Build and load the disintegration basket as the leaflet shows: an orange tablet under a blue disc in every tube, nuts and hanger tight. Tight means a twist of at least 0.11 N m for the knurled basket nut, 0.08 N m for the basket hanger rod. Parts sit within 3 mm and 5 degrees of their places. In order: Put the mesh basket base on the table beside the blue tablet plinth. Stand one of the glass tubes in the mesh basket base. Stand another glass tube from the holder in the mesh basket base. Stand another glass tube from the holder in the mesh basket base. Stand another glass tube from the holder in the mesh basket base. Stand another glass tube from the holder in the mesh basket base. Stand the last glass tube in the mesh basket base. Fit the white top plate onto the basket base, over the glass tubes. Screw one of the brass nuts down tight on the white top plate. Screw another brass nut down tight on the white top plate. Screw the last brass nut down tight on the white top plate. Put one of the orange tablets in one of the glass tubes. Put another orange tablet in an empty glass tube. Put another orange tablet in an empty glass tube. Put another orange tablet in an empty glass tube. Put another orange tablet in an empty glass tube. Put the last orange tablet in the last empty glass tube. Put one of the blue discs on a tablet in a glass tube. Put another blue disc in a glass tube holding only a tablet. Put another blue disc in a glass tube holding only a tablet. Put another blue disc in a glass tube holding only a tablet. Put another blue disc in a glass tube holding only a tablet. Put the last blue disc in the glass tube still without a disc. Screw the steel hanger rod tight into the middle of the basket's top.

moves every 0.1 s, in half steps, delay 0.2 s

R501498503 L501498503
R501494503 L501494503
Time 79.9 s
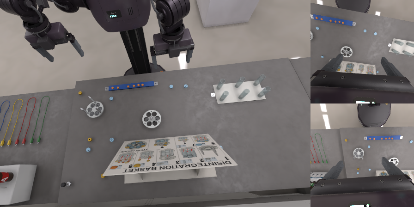C566 R403617349500600500599500514110e352546408 L503624340500600500599500514110e534549410

R501484503e503484495 L501484503e498486496
R501470503e502468494 L501470503e499470494
R501458503e502458497 L501458503e498460496
R500448504e507456500 L500450504e495458497
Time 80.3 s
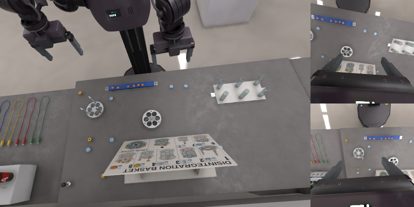C566 R403613349500600500599500514110e352542408 L503620340500600500599500514110e534545410

R501448503e507456500 L501450503e492458497
R501458503e505458496 L499456502e495460497
R499462502e503460495 L499460502e499462494
R499460502e503460495 L501460503e498462496
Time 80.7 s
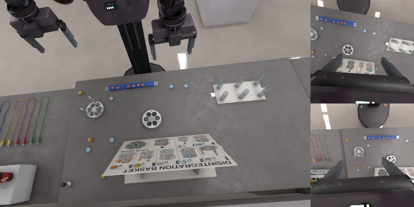C566 R403603349500600500599500514110e353532408 L503610340500600500599500514110e534536411

R501460503e503460495 L501460503e498462496
R501460503e503460495 L501460503e498462496
R501460503e503460495 L501460503e498462496
R501460503e503460495 L501460503e498462496
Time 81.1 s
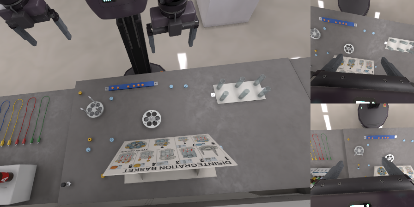C566 R403594349500600500599500514110e353523408 L503601340500600500599500514110e534527411

R501466503e500462493 L501468503e500464493
R501480503e496472491 L501480503e503472492
hold
hold
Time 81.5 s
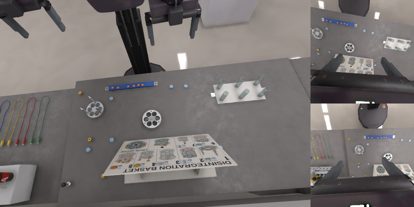C566 R403587349500600500599500514110e352516408 L503594340500600500599500514110e534519410

hold
hold
hold
L506512506
L516532508
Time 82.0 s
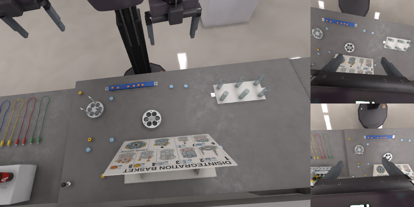C566 R403587349500600500599500514110e352516408 L503594340500600500599500514110e534519410

R501498503 L532562513
L546588517
L554602520e562556492
L555606521e562564492
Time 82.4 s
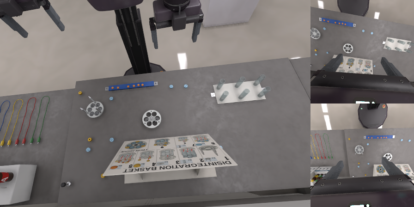C566 R403587349500600500599500514110e352516408 L508605342500600500599500514110e543525410

L555608521e560570495
L553608522e557576496
L556604524e556582502
L563600524e552584512
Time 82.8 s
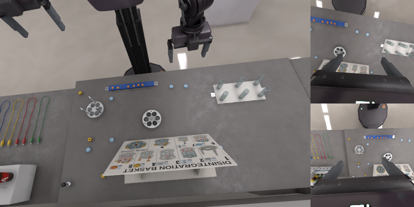C566 R403587349500600500599500514110e352516408 L521629346500600500599500514110e557540409

L576592527e549580527
L586580533498500499500e542566538
L596562535e540560553
L604548538e533556556
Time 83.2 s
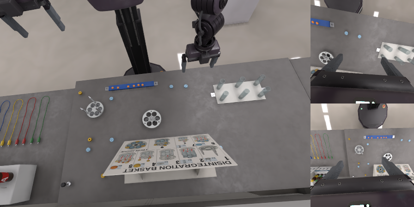C566 R403587349500600500599500514110e352516408 L537651351500600501599500514110e568558415

L611534542e527546562
L613524543
L607518540
L599514534
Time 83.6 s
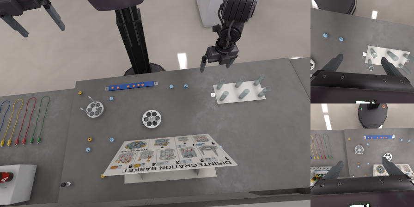C566 R403587349500600500599500514110e352515408 L561662359500600500599500514110e575569430

L571508526
L541504517
L516500508
L502498504
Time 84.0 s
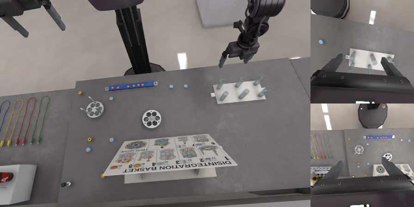C566 R404587349500600500599500514110e352515407 L580665366499600500599501514110e576572436

hold
L497496501
hold
hold
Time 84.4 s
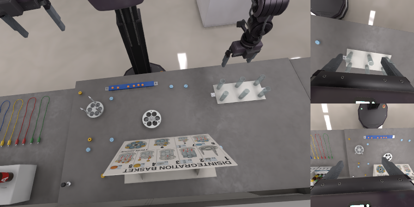C566 R403587349500600500599500514110e352515407 L582665367500600500599500514110e576572436

L496496502
hold
L496496502
hold
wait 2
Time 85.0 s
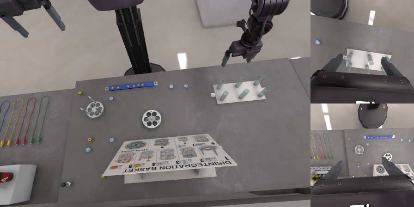C566 R403587349500600500599500514110e352515407 L581665367500600500599500514110e576572437

R494498501
R488498500498500499500
R482498495497500498500
R473498495497500498500
R465496492495500497500
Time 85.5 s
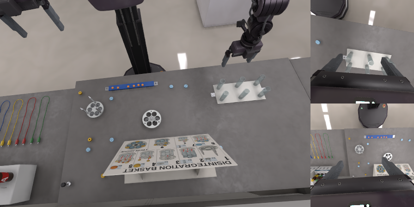C566 R402587349501600499599500514110e351516408 L581665366500600500599500514110e576572437

R457496489493500496500e480508520
R450498489493500493500e477510525
R444500491493498493500e470516526
R439504492493496493500e468522525
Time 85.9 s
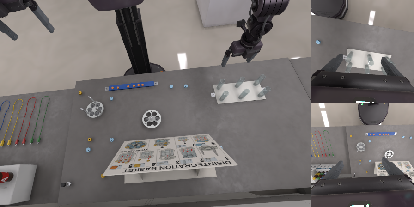C566 R394586346503600495599497514110e347518411 L581665366500600500599500514110e576572437

R434508492491496492500e464526527
R433514493491496492500e461532528
R433522498491494492500e461536528
R436528500491490492500e460542526
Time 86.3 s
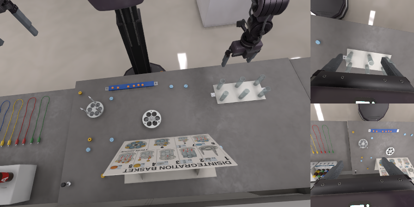C566 R379588344511599489598491518110e336525420 L581665366500600500599500514110e576572436

R442536501492488490500e459548524
R448546503492486490500
R459554505492482490500
R472562506493478489500
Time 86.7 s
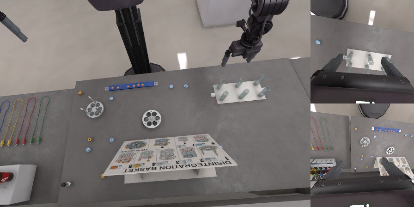C566 R366597343520597484595485528110e327536426 L581665367500600500599500514110e576572436

R485568505493476489500e466570502
R501572503492472490500e469574492
R517576504492466490500e475572484
R533578504491462492500e480572475
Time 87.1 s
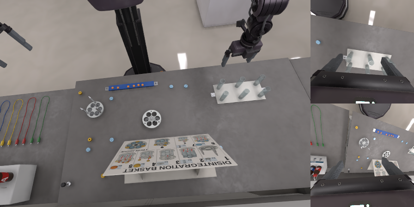C566 R363612344532593483586478547110e319552427 L581665367500600500599500514110e576572436

R547576504490458494500e484576466
R558572506490454494500e489576458
R568568508489452495500e495566452
R576562508487448499500e504556446
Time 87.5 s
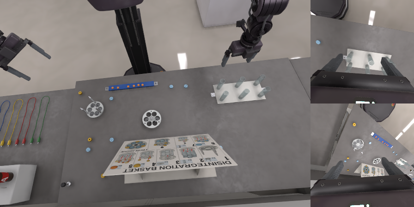C566 R373629344543590489564478573110e315568421 L581665366500600500599500514110e576572436

R579556510486446500500e507552440
R579552514485444502500e514544438 Le498496496
R575546517483442504500e517534435
R568542520484442506500e522522436
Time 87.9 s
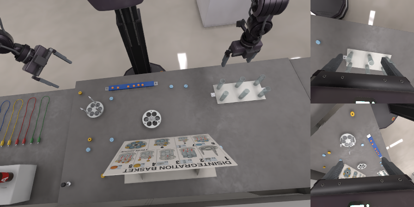C566 R391643346546589499528487595110e317579408 L581664366500600500599500514110e576572436

R563538521483444508500e526512433
R553536522482444510500e528504437
R543534522484444511500e532498435
R532530520484446514500e533490440
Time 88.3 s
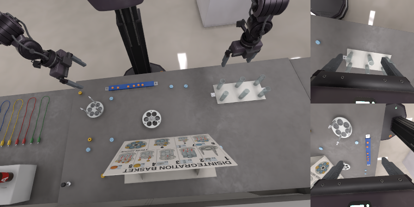C566 R405652350539592506484500599110e323582394 L581665366500600500599500514110e576573437

R523526517484448514500e532488449
R512524515486452515500e532482454
R502524511485456516500e531476455 L498498503
R497520508488458516500e532476461
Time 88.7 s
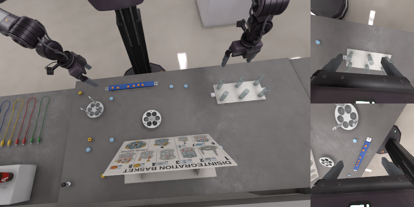C566 R411658353527596508449507586110e328580385 L581665366500600500599500514110e576573437

R492516505489462514500e532476468
R487512501489466514500e526474474
R485510502490470515500e522476476
R484508499491476514500e526480478
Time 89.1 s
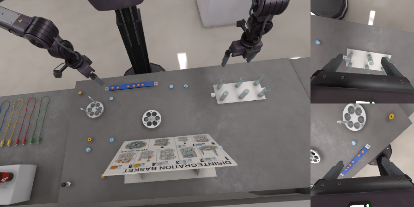C566 R410662354513599505424506565110e334575377 L581665367500600500599500514110e576573437

R487506499494480510500e520478484
R487504499496484510500
R488502500497488508500
R493500500498492503500
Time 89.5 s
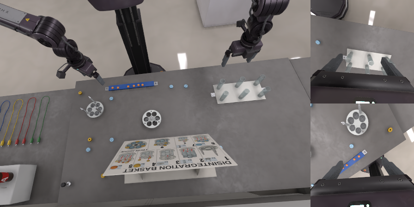C566 R407664353502600501412501548110e339569372 L581665367500600500599500514110e576573437

R494500501
hold
hold
hold
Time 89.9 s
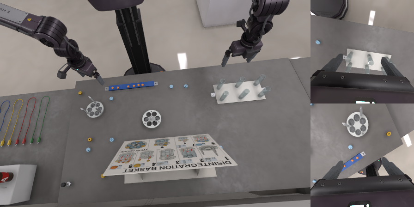C566 R406664353500600500411500545110e340569372 L581665367500600500599500514110e576573437

hold
hold
R495498504
hold
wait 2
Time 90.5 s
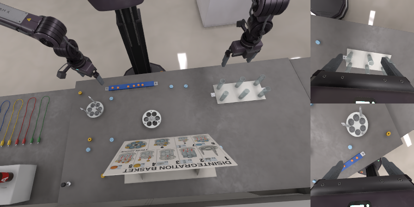C566 R406664353500600500411500545110e339569372 L581665367500600500599500514110e576573437

B503500500
B511498500
B522496500
B531494500
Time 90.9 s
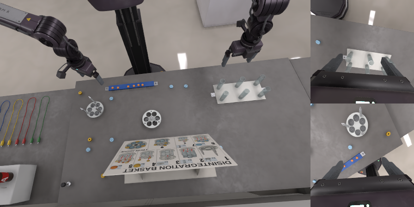C566 R406664352500600500411500545110e339569370 L581664365500600499599500514110e576573435

R497504493 B538494500
B542493500
B541493500
B536494500
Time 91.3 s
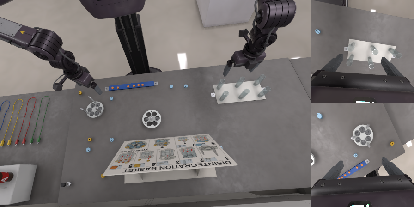C566 R405664334500600501411500545110e339569354 L581665348500600500599500514110e575573418

B528495500
B518497500
hold
hold
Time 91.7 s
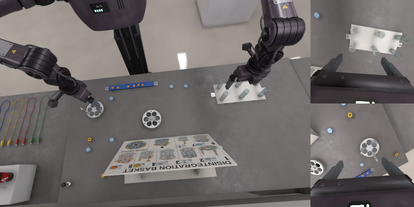C566 R405664321500600501411500545110e338569341 L580665334500600500599500514110e575573406

hold
hold
hold
hold
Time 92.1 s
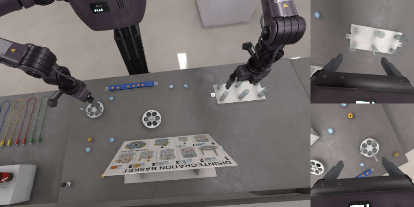C566 R405664323500600500411500545110e339569341 L581664336500600499599500514110e575573406

hold
hold
hold
hold
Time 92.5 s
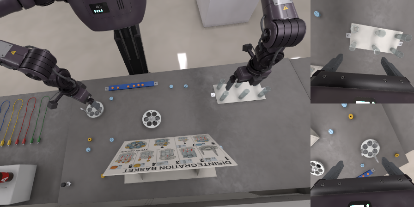C566 R405664322500600501411500545110e339569341 L581665335500600500599500514110e575573405

R499510502
R499522502
R499530502
R499532502
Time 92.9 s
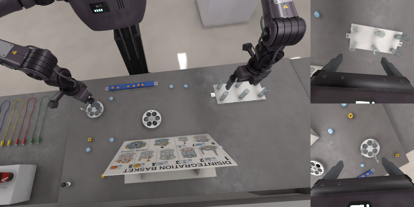C566 R405666322500600500411500545110e339570341 L581665335500600500599500514110e575573405

R498528503
R500522504
R499512502
R498504503
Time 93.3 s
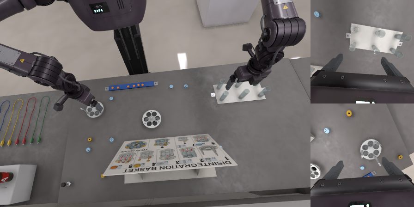C566 R405673322500600500411500545110e340573339 L581665335500600500599500514110e575573405

hold
hold
R497502501500500500460
R497504501498500499460
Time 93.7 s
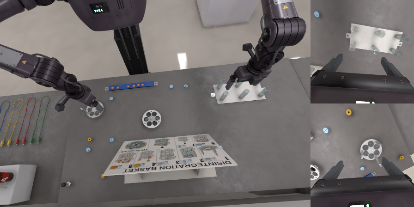C566 R405674322500600500411500545110e340574339 L581665335500600500599500514110e575573405

R499506502498500499460
R499506502500500500460
R497504501500500500460
R497504501500500500460
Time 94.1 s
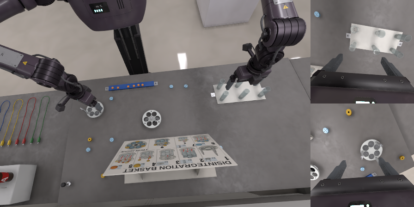C566 R405675322500600500411500545079e340574339 L581665335500600500599500514110e575573405

R499506502500500500460
R499506502500500500461
R496504502
R496504502
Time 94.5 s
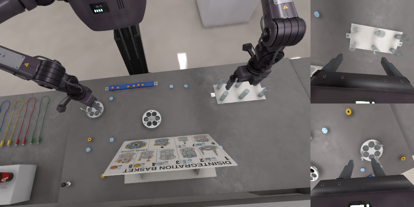C566 R406676322500600500411500545043e341575338 L581665335500600500599500514110e575573405

R499506502
R499506502
R497512501
R497522501
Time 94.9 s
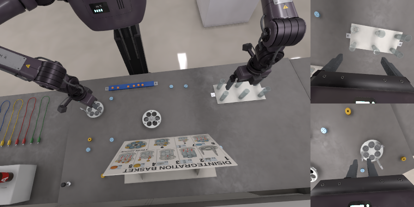C566 R405678322500600500411500545026e341576338 L581665335500600500599500514110e575573405

R499536502
R498548503
R499540502e516514489
R497526501
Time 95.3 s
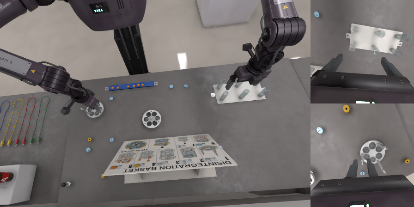C566 R405686322500600500411500545026e343579337 L581665335500600500599500514110e575573405

hold
R498502503
hold
R499500502498500499481
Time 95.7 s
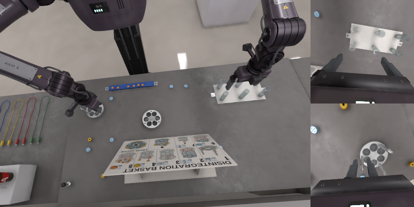C566 R405689322500600500411500545026e344580336 L581665335500600500599500514110e575573405

hold
R496500502500500500500
hold
hold
R499498502
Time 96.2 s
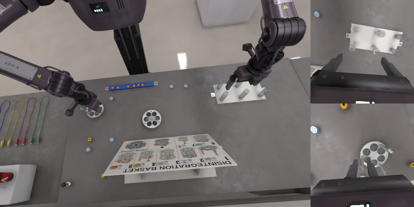C566 R405689322500600500411500545024e344580336 L581665335500600500599500514110e575573405

hold
hold
R499498502500500500497
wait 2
R497484501
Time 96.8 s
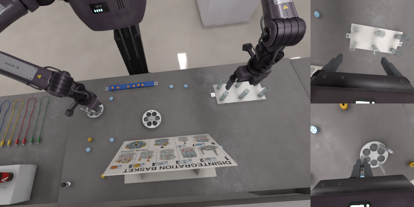C566 R405689322500600500411500545009e344580336 L581665335500600500599500514110e575573405

R502468501
R525452506500498500500
R551444513500496500500
R581456518500494500500
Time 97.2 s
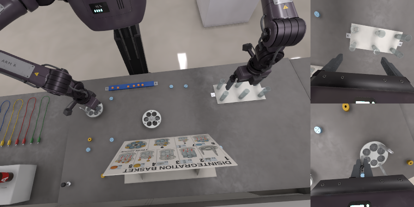C566 R406685322500600500411500545009e343579337 L580665335500600500599500514110e575573405

R600476521500492500500e593496447
R609488522500490500500e605500450
R609494522500490500500e612506457
R608494524500492500500
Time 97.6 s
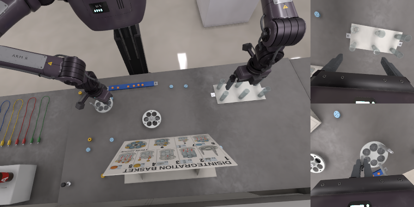C566 R429677326500600500408500539009e362577326 L581665335500600500599500514110e575573405

R605494524500492500500
R595502522500492500500
R584510520500492500500
R554516513
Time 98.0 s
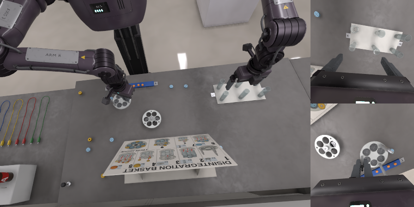C566 R453677331500600500406500533009e385579321 L581665335500600500599500514110e575573406

R525518506500498500500
R505512503
hold
hold
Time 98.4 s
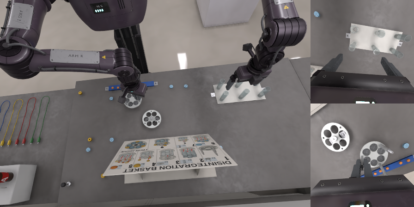C566 R461681333500600500405500531009e394583321 L581665335500600500599500514110e575573406

hold
R499510502
R499522502
R498528503
